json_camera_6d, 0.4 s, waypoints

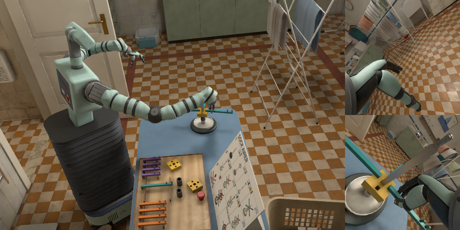R 222 -27 1856, 18 77 62, 20 -64 74, 7, tips 13 29 104, 20 48 105, 5 48 105. L -245 -358 2308, 10 79 61, -84 40 -37, 81, tips 13 10 103, 18 -89 104, 3 -90 105. Base. Camera 1256, -10 -78 -61
{"right": {"position": [0.222, -0.027, 1.856], "rotation": [-0.963, 0.005, 0.270, 0.204, -0.642, 0.739], "gripper": 0.007, "thumb": [0.013, 0.029, 0.104], "index": [0.020, 0.048, 0.105], "middle": [0.005, 0.048, 0.105]}, "left": {"position": [-0.245, -0.358, 2.308], "rotation": [0.537, 0.473, -0.699, -0.838, 0.399, -0.373], "gripper": 0.081, "thumb": [0.013, 0.010, 0.103], "index": [0.018, -0.089, 0.104], "middle": [0.003, -0.090, 0.105]}, "base": [0.000, 0.000, 0.000]}

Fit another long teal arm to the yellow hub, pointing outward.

{"right": {"position": [0.222, -0.026, 1.857], "rotation": [-0.963, 0.005, 0.271, 0.205, -0.643, 0.738], "gripper": 0.000, "thumb": [0.013, 0.028, 0.104], "index": [0.020, 0.050, 0.105], "middle": [0.005, 0.049, 0.105]}, "left": {"position": [-0.245, -0.358, 2.308], "rotation": [0.537, 0.473, -0.699, -0.838, 0.399, -0.373], "gripper": 0.081, "thumb": [0.013, 0.010, 0.103], "index": [0.018, -0.089, 0.104], "middle": [0.003, -0.090, 0.105]}, "base": [0.000, 0.000, 0.000]}
